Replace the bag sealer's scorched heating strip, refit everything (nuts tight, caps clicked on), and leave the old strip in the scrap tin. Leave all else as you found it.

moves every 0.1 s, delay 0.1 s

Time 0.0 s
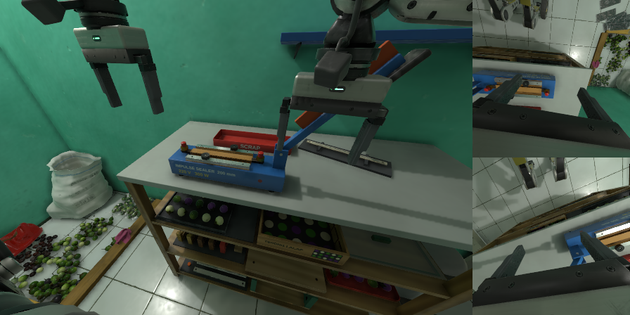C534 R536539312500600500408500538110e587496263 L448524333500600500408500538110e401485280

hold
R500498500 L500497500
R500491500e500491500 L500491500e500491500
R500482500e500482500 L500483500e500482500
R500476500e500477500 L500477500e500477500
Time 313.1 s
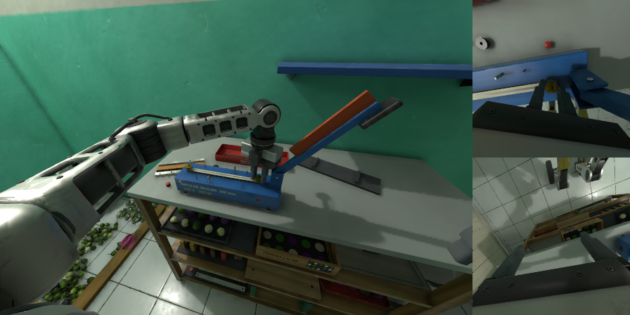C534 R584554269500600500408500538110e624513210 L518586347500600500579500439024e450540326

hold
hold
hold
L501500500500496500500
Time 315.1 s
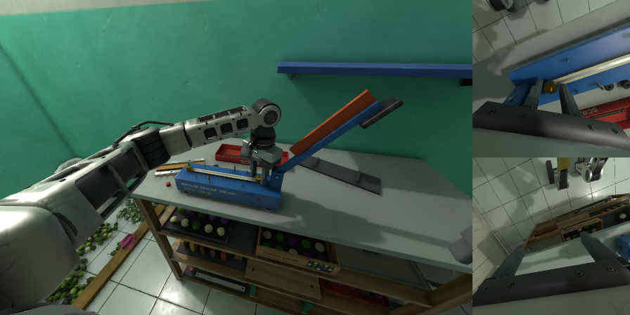C534 R584553269500600500408500538110e624513210 L518586347500600500426500567034e451544326

L500499500500440500500e501501500
L500500500500444500500
L500500500500465500500
L500501500500487500466
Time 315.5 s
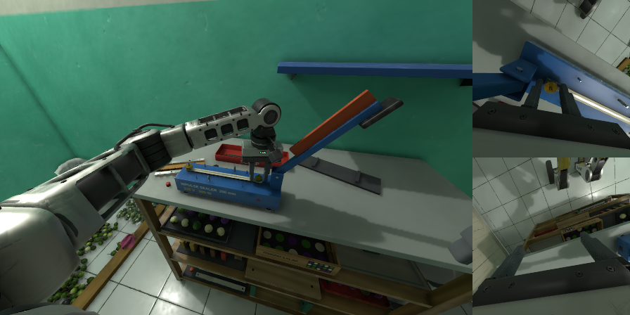C534 R584553269500600500408500538110e624513210 L518586347500600500400500492034e451545326

hold
hold
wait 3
L499500500500509500500
L499500500500518500500
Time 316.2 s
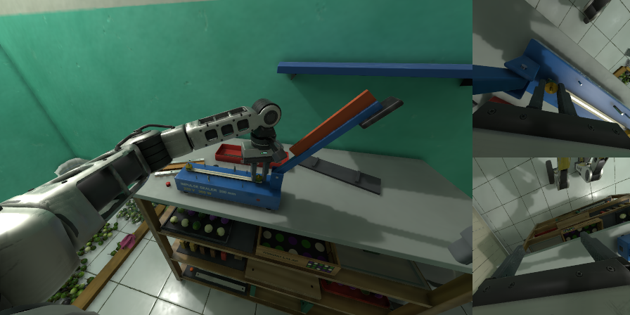C534 R584553269500600500408500538110e623513210 L518586347500600500401500487024e451546325

L499500500500522500500
L499500500500521500500
L499500499500514500500
hold
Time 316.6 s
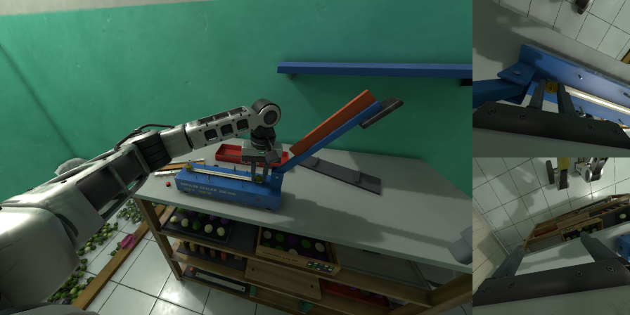C534 R584553269500600500408500538110e624513210 L518586347500600500401500514023e451545325

hold
L499500500500509501500
L499500500500518501500
L499500500500521500500
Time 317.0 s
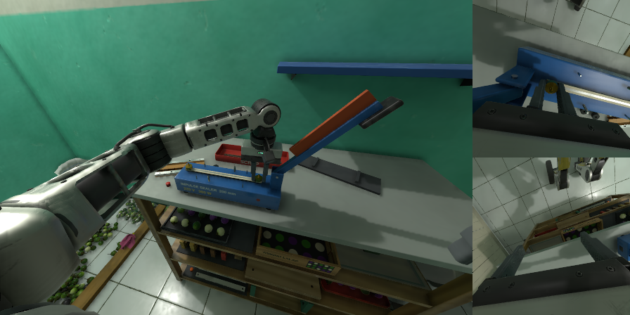C534 R584553269500600500408500538110e623513210 L518586347500600500403500523023e451545325

L499500500500521500500
L499500499500515500500
hold
hold
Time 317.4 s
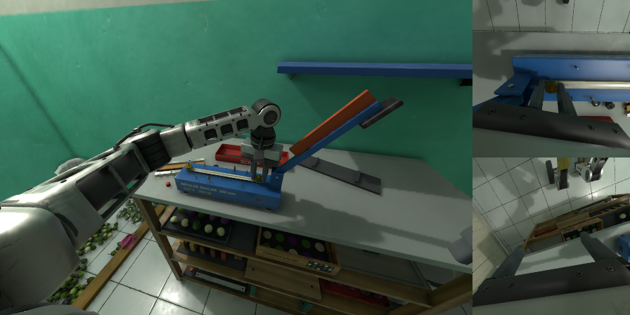C534 R584553269500600500408500538110e623513210 L518586347500600500411500546023e451545326

L499500500500525501500
L499500500500548501500e499493501
L499500500500557500500
L499500500500556500500
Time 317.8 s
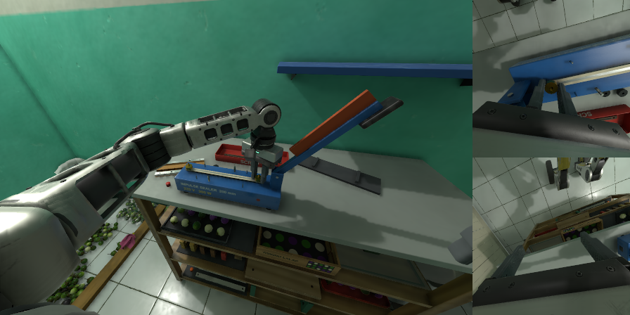C534 R584553269500600500408500538110e624513210 L518586347500600500432500573024e451544326

L500500500500556500500
L500500500500557500500
L500500500500558500500
L500500500500557500500e500493501
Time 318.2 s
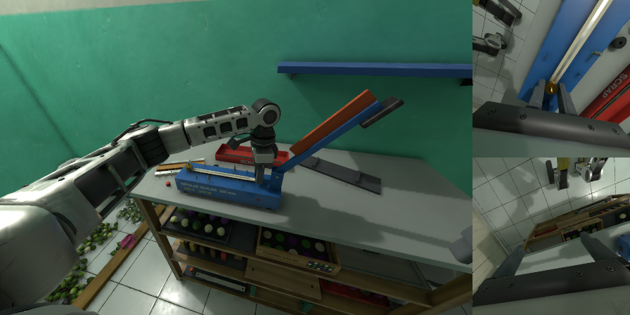C534 R584553269500600500408500538110e624513210 L518586347500600500507500600024e450543326

L501500500500556500500
L501499499500557500500
L500499499500557500500
L499500499500557500500
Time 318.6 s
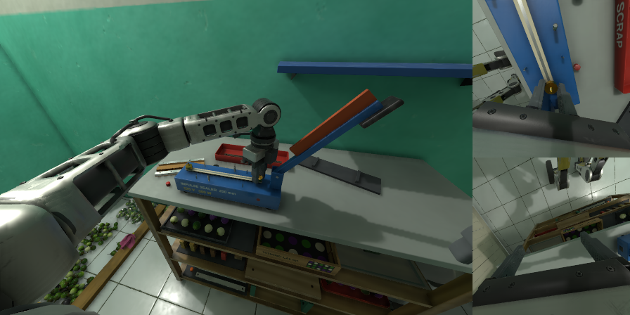C534 R584553269500600500408500538110e623513210 L518586347500600500578500562024e450541326

L499500500500556500500
L499500500500557500500e498496500
L499500500500557500500
L499500500500553500500
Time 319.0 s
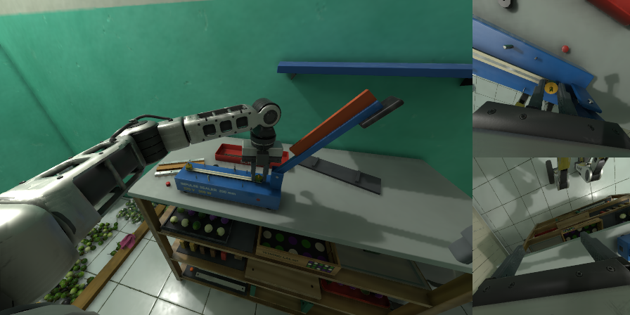C534 R584553269500600500408500538110e623513210 L518586347500600500599500485024e450540326

L499500500500534500500
hold
hold
hold
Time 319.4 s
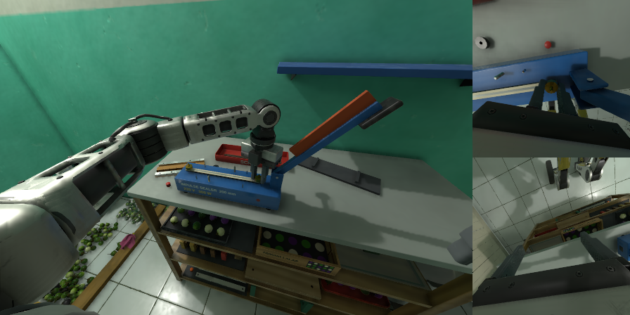C534 R584554269500600500408500538110e624513210 L518586347500600500579500439024e450540326

L499500501500501500510
hold
L500500500
hold
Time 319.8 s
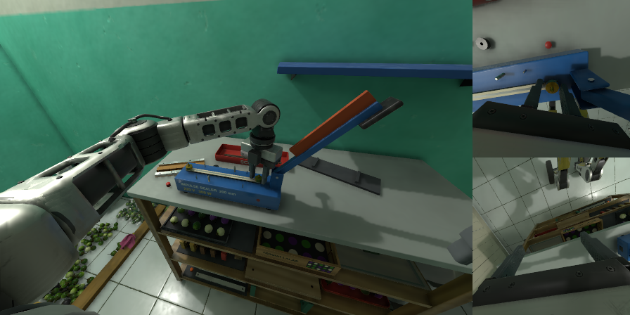C534 R584554269500600500408500538110e624513210 L518586347500600500579500439034e449540326

L501500500500487500500
L500500500500464500500
L500500500500447500500e499499500
L500500500500442500500
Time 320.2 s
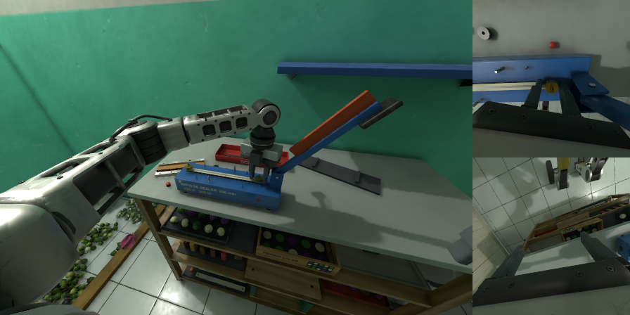C534 R584554269500600500408500538110e624513210 L518586347500600500591500459034e450540326

L500499500500441500500
L500500500500441501500
L500500499500441500500
L500501499500441500500e500501500
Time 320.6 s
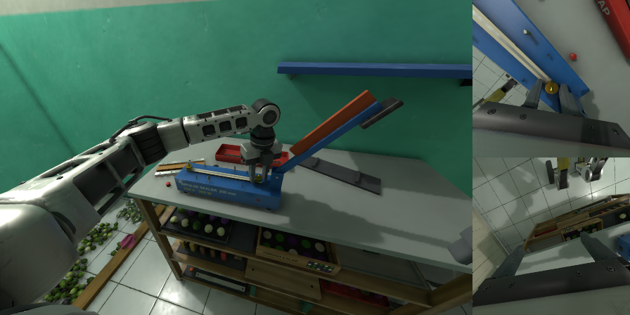C534 R584553269500600500408500538110e624513210 L518586347500600500590500543034e450541326

L500500500500441500500
L500499501500441500500
L500500500500441500500
L500500500500441500500
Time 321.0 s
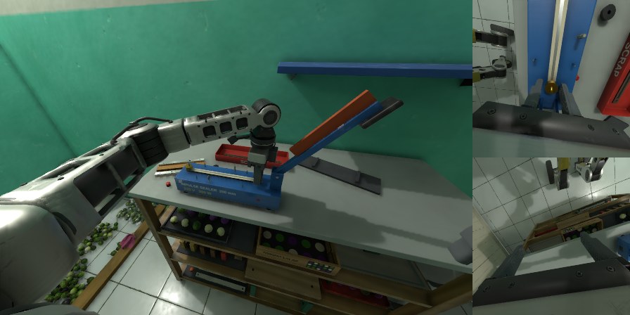C534 R584553269500600500408500538110e624513210 L518586347500600500525500597034e450542326

L500500500500441500500e502502500
L500500500500441500500
L500500500500441500500
L500501499500441500500
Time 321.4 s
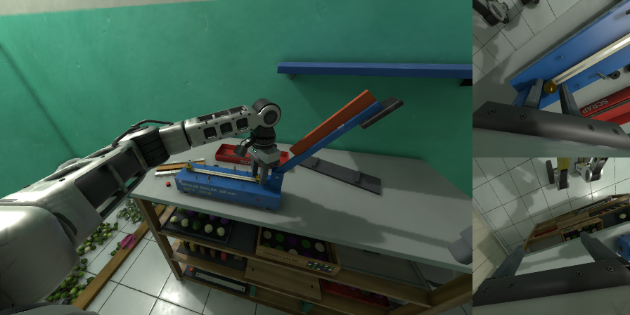C534 R584553269500600500408500538110e624513210 L518586347500600500442500582034e450543326

L500500500500440500500e501501500
L500500500500441500500
L500500500500454499500
L500501500500477499500
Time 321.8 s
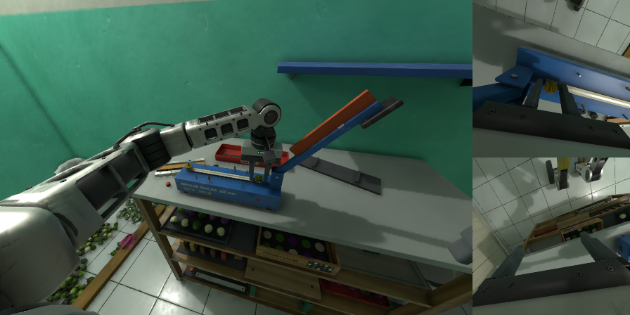C534 R584553269500600500408500538110e624513210 L518586347500600500400500508034e451545326

L500500500500494500466
hold
hold
L499499500500500500500
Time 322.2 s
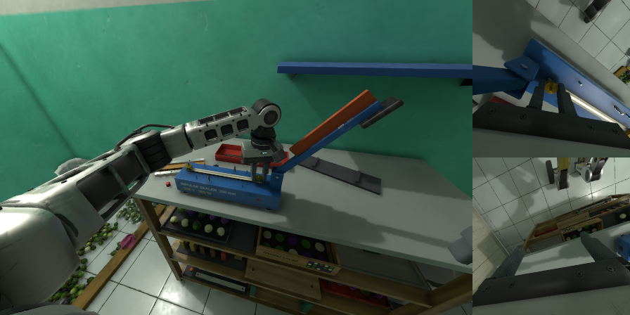C534 R584553269500600500408500538110e623513210 L518586347500600500401500488024e451545325

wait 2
L499499500500509500500
L499499500500518500500
L499499500500522500500
L499500500500521500500
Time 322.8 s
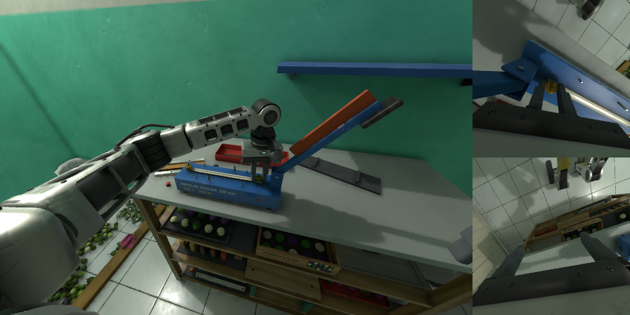C534 R584553269500600500408500538110e623513210 L518586347500600500400500499024e451545325

L499500500500514500500
hold
hold
L499500500500509501500
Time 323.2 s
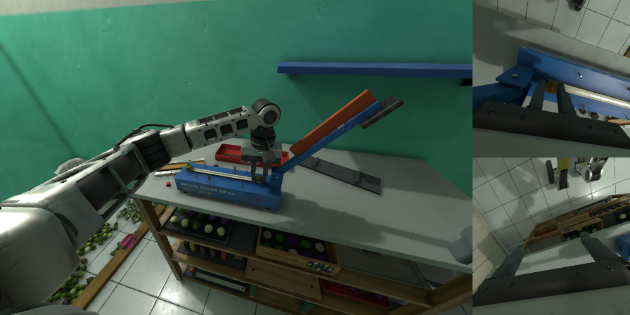C534 R584553269500600500408500538110e623513210 L518586347501600500402501519023e451545325

L499500500500518501500
L499500500500521501500
L499500500500520500500
L499500499500515500500
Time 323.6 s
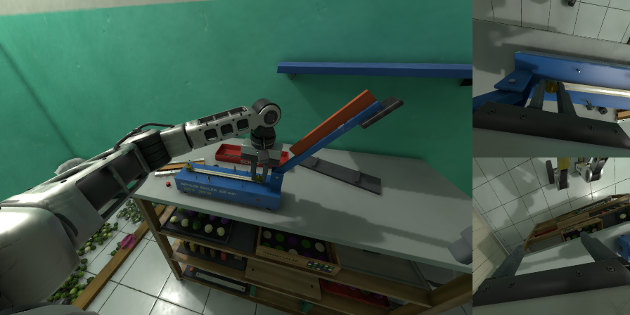C534 R584553269500600500408500538110e623513210 L518586347500600500407500537023e451545325

hold
hold
L499500500500524501500
L499500500500547501500e499492501
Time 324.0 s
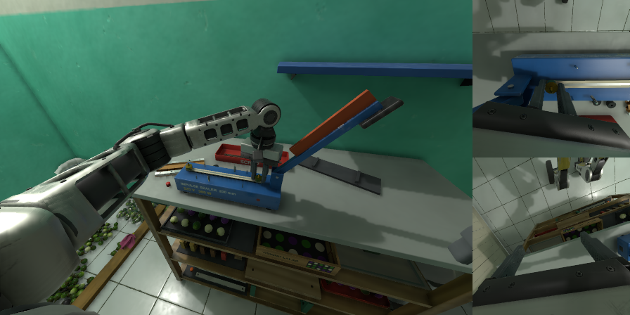C534 R584553269500600500408500538110e623513210 L518586347500600500412500547023e451545325

L499500500500557500500
L499500500500557500500
L499500500500557500500
L500500500500557500500
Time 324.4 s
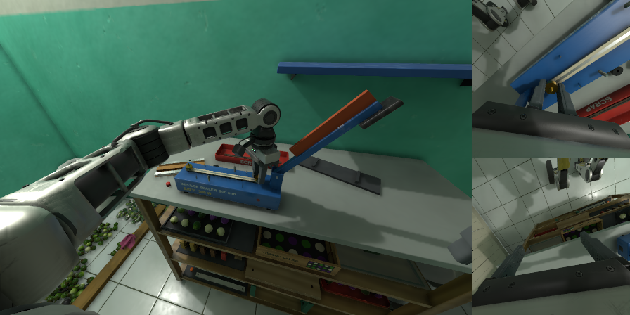C534 R584553269500600500408500538110e624513210 L518586347500600500467500594024e450543326

L501500500500557500500
L501500500500557500500
L500500500500557500500e500493501
L500500499500557500500
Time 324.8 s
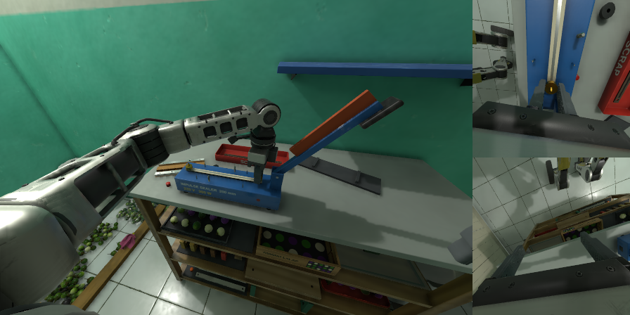C534 R584553269500600500408500538110e624513210 L518586347500600500547500588024e450542326

L500500499500557500500
L500500499500557500500
L499500500500556500500
L499500500500556500500
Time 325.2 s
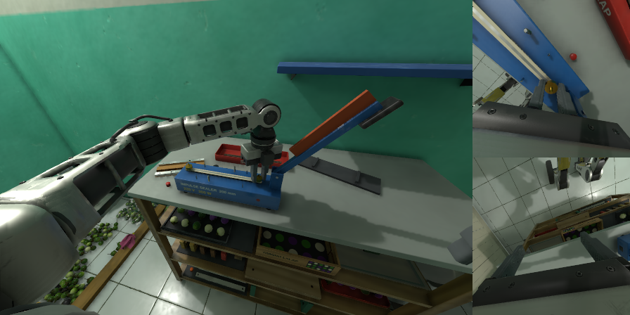C534 R584553269500600500408500538110e623513210 L518586347500600500597500525024e450540326

L499500500500557500500
L499500500500553500500e498496500
L499499500500534500500
hold
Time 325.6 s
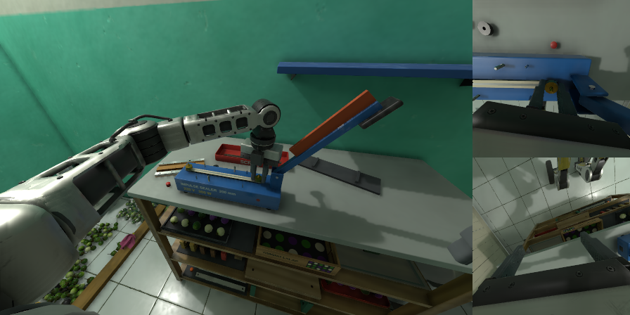C534 R584554269500600500408500538110e624513210 L518586347500600500585500448024e450540326

hold
hold
L500500501500501500510
hold
